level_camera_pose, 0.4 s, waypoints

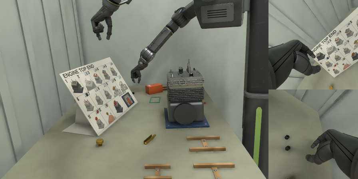R -16 374 1497, 0 100 0, -80 0 60, 12, tips 13 22 104, 13 57 105, 5 37 62, -8 34 55, -18 33 50. L -124 48 952, 0 100 0, 90 0 -43, 14, tips 12 -21 104, 13 -59 106, 5 -37 62, -8 -33 55, -18 -33 50. Base. Camera 1184, -2 27 96, 100 8 0
R496594624500600500420500560012t500500500i500500500m500500500r500500500l500500500 L469512488500600500590500457014t500500500i500500500m500500500r500500500l500500500 B500500500

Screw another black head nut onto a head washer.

R496593624500600500420500560013m500500501r500500501l500500501 Li499500500l500500499 B490452568
